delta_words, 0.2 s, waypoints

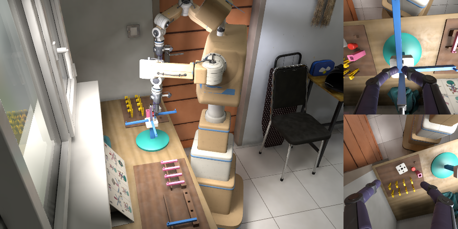R -83 828 1768, 0 100 -1, -9 -1 -100, 90, tips 0 -53 146, 0 53 147. L -104 971 1428, -10 100 1, 23 3 -97, 5, tips 0 9 145, 0 -12 146. Base. Camera 1177, 0 57 82, 100 1 0

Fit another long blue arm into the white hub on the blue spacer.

R open 1t500500500i500500500 L near 1 tipaway 0 close 5t500472483i500544467 B500500500
